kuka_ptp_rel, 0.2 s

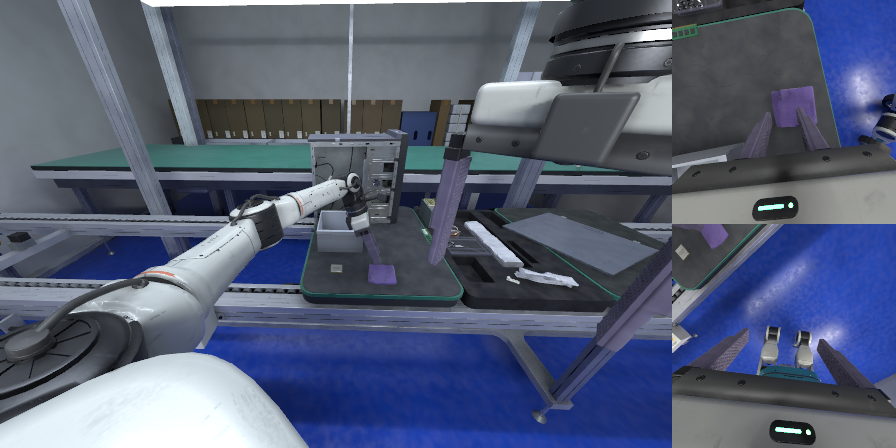R joints 138 -3 -99 69 -42 97 -108, 366 73 348, 0 0 -100, 0 -100 0, 128. L joints 79 45 -71 41 -83 80 -55, 635 413 60, 23 -33 -92, -75 -66 5, 46. Torso joints 255. Camera 132 67 502, 60 64 -48, 73 -68 0

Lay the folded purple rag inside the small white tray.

R: PTP_REL {A1 -0.03, A2 -0.02, A3 -0.02, A4 -0.05, A5 -0.01, A6 0.01, A7 -0.03}
L: PTP_REL {A1 -1.27, A2 -3.38, A3 -0.27, A4 -5.05, A5 -0.23, A6 -1.53, A7 -1.90}
